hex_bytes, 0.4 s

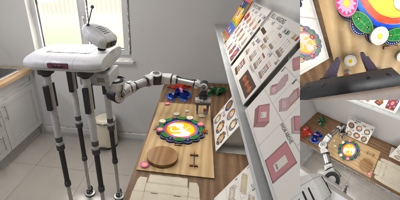R 382 937 1733, -1 100 -1, -100 0 6, 63. Base. Camera 1005, -1 43 90, 100 2 0

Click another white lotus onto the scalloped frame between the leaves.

6B57C48BF8067F97F26E2800800800
